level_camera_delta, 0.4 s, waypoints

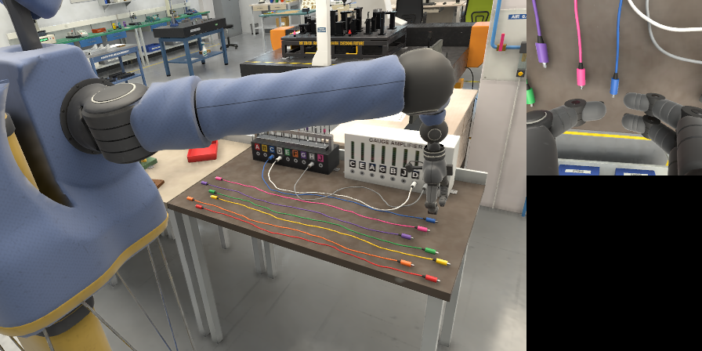R 480 720 1038, 10 99 -6, 53 0 85, 20, tips 0 -22 158, 15 21 160, -15 21 160. Base. Camera 779, -5 47 88, 99 10 0

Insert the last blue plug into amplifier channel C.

R494513504499500502497t500503500i500498500m500498499 B500500500
